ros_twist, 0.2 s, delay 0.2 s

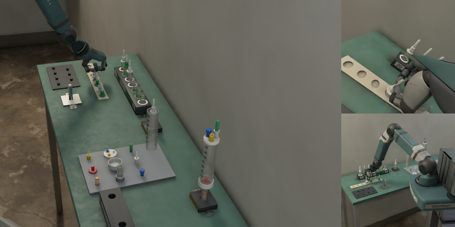R 444 -466 43, 16 7 -98, 41 -91 0, 0, tips 18 36 105, 19 54 107, 6 44 68. Base. Camera -1209 -820 980, 83 2 -56, 6 -100 6

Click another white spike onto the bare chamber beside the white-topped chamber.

twist: {linear: {x: -0.063, y: -0.174, z: 0.116}, angular: {x: -0.05, y: -0.03, z: -0.21}}
gripper: {position: 0.000}
thumb: {thumb_x: 0.000, thumb_y: 0.000, thumb_z: 0.000}
index: {index_x: 0.000, index_y: 0.000, index_z: 0.000}
middle: {middle_x: 0.000, middle_y: 0.000, middle_z: -0.007}
cmd_vel: {linear: {x: 0.000, y: 0.000}, angular: {z: 0.00}}
